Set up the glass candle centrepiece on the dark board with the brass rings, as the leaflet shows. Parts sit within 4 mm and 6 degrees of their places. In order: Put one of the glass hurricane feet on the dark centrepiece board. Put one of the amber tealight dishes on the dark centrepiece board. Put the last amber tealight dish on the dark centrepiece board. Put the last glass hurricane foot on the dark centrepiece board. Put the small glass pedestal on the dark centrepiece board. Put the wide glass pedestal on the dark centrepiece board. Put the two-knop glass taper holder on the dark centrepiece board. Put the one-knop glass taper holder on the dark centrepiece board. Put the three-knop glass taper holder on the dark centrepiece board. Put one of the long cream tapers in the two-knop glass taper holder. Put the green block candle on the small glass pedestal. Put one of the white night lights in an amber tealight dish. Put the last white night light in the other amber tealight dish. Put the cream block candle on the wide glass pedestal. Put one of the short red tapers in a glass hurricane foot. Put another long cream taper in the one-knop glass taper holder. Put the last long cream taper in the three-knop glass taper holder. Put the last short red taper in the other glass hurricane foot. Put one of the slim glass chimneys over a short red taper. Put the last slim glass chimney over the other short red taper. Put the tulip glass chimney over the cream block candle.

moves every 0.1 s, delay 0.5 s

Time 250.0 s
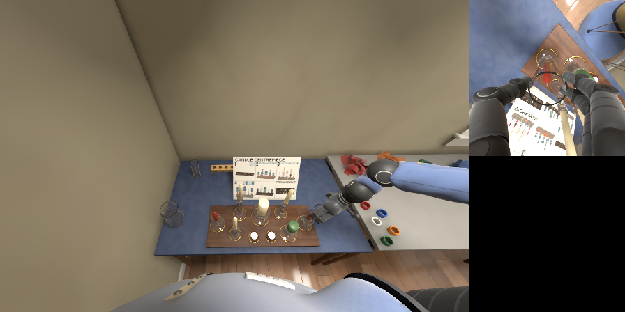C548 R603691331490599512422500438055t500461676i515538678m485540678e689558262

R488503513492500493500
R490502510494500494500
R494500505497500497500
R498498499
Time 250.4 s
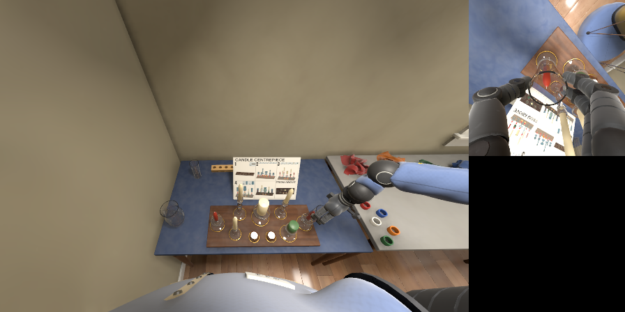C547 R603691330491599511422500437055t500461676i515538678m485540678e689558262

R499498498499500499500
hold
hold
hold
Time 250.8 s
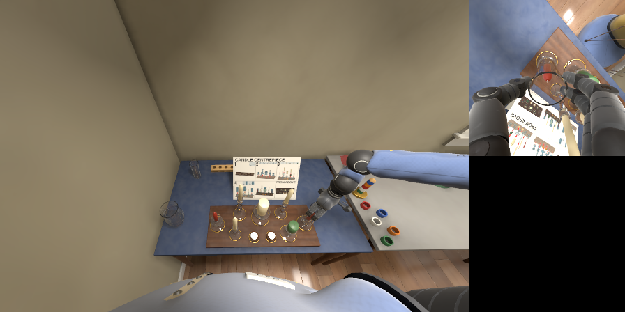C548 R600692334498600502422500437055t500461676i515538678m485540678e684558281

hold
R499499498t500508499i500494499m500493499
Rt500500501i500499500m500499500
Rt500499500i500502500m500502500
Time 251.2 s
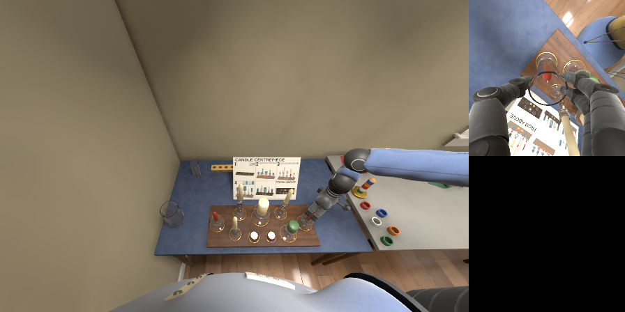C547 R600693335499600501422500437055t500461676i515538678m485540678e683558285

Rt500498499i500503500m500503500
Rt500497499i500504500m500504500
Rt500492500i500508500m500507500
Rt500487500i500512500m500511500
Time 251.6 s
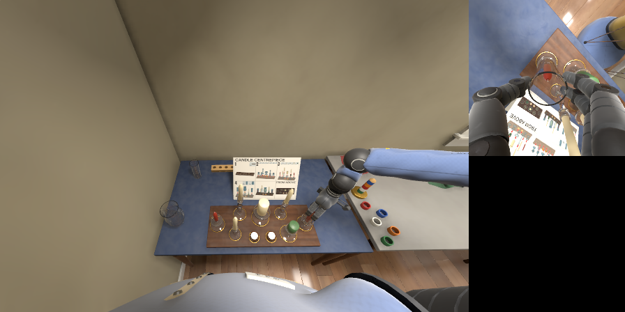C548 R600693334499600501422500437056t500460676i515538678m485540678e683558284

hold
R499498499t500494500
Ri500503500
hold
hold
